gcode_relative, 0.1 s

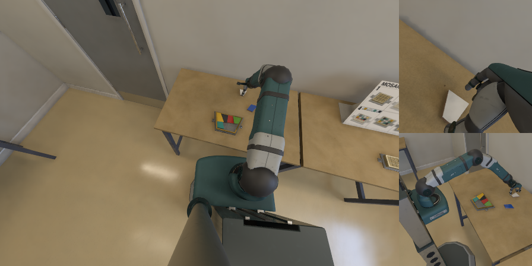R 757 -100 44, 3 7 -100, 96 -27 1, 50, tips 15 3 124, 15 92 126, 6 44 74. Base. Head 5 66. Camera 0 178 849, 41 4 -91, 9 -100 0

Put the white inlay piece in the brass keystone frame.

G91 G1 X0.0 Y-0.1 Z-3.9 A0.0 B0.0 C0.0 S42.8
